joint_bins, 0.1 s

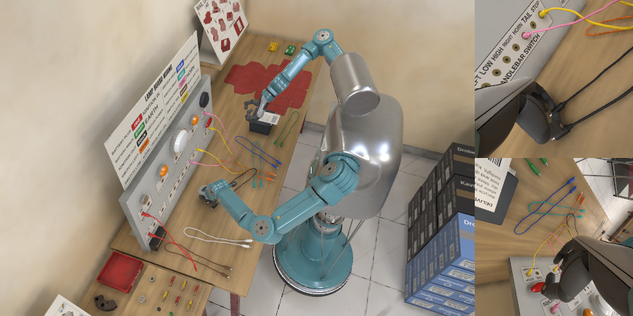R joints 112 58 -126 122 51 -27 -66, 515 -194 206, 92 7 -39, -32 69 -64, 13, tips 17 27 106, 18 66 108, 6 44 74. L joints 47 37 -59 80 45 -53 17, 545 214 -3, -9 4 -99, -92 37 10, 2, tips 17 -33 106, 19 -57 107, 6 -43 74. Torso joints 355. Base. Camera 155 975 1329, 20 -61 -77, -95 -32 0

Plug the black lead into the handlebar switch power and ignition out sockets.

128 128 128 128 128 128 128 33 128 128 128 128 128 128 128 128 128 128 128 128 128 128 128 128 0 128 128 128 128 129 128 128 128 128 128 128 128 128
